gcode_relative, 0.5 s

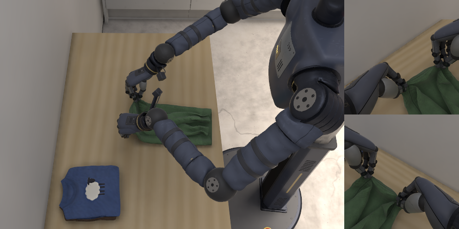R 568 -87 71, -2 24 -97, 98 18 2, 0, tips 13 41 125, 21 51 126, 3 53 127, -12 47 122, -28 49 110. L 572 43 73, 0 -24 -97, -100 10 -2, 0, tips 14 -42 125, 22 -47 125, 4 -54 127, -13 -47 122, -28 -49 110. Base. Camera 407 781 1327, 1 -54 -84, -100 -9 4

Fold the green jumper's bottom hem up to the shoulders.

T1 G91 G1 X-9.3 Y-0.2 Z20.3 A0.0 B-1.0 C-0.3 S0.0
T2 G91 G1 X-11.7 Y-0.4 Z20.5 A-0.2 B-1.2 C0.0 S0.0
